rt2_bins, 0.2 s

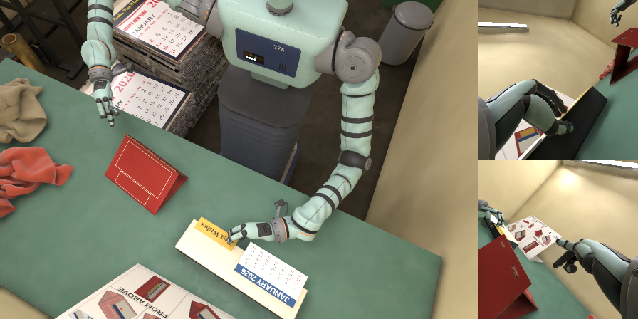R 439 -326 146, 51 43 -74, 67 34 66, 0, tips 41 74 76, 12 54 108, 5 37 63. L 587 100 59, 47 -64 -60, -36 48 -80, 14, tips 11 -11 105, 17 -36 99, 4 -38 98. Base. Camera 749 175 904, -41 -15 -90, -40 92 2

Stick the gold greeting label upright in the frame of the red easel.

0 128 128 128 128 128 128 255 128 128 128 128 128 128 128 128 128 129 128 128 128 128 128 213 128 128 128 128 128 128 128 128 128 128 128 128
